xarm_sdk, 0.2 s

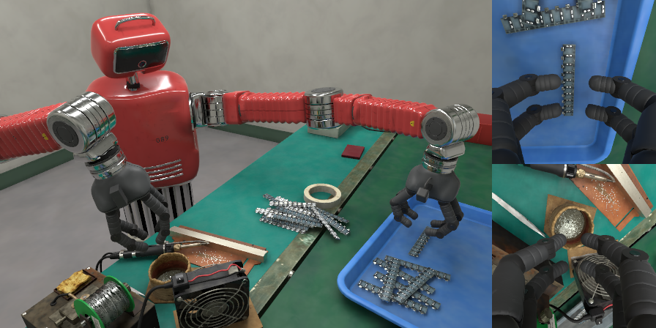R 640 47 134, -2 26 -97, -9 96 26, 16, tips 18 -16 147, 18 16 147, -18 15 146, -18 -15 146. L 640 604 48, -3 -4 -100, -78 -62 5, 27, tips 18 22 130, 18 -21 131, -18 -21 131, -18 21 130. Camera 1190 141 538, -88 14 -45, 19 98 -5
right.set_servo_cartesian([639.6, 47.5, 134.4, 165.0, 0.4, -174.8])
right.set_gripper_position(106)
right.move_thumb(18.5, -15.7, 146.8)
right.move_index(18.4, 16.0, 146.9)
right.move_middle(-18.4, 15.2, 146.3)
right.move_ring(-18.4, -15.1, 146.3)
left.set_servo_cartesian([640.4, 603.9, 48.2, 177.3, -0.6, -51.7])
left.set_gripper_position(183)
left.move_thumb(18.4, 22.0, 130.3)
left.move_index(18.4, -21.2, 131.2)
left.move_middle(-18.4, -21.1, 131.2)
left.move_ring(-18.4, 21.2, 130.5)

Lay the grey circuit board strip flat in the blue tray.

right.set_servo_cartesian([631.5, 39.0, 149.8, 165.0, 0.3, -174.8])
right.set_gripper_position(109)
right.move_thumb(18.5, -15.8, 146.8)
right.move_index(18.4, 16.8, 147.0)
right.move_middle(-18.4, 15.3, 146.2)
right.move_ring(-18.4, -15.3, 146.2)
left.set_servo_cartesian([628.8, 593.4, 79.6, 177.2, -0.6, -51.7])
left.set_gripper_position(216)
left.move_thumb(18.4, 23.0, 130.5)
left.move_index(18.4, -24.2, 130.2)
left.move_middle(-18.4, -24.1, 131.1)
left.move_ring(-18.4, 24.3, 130.5)
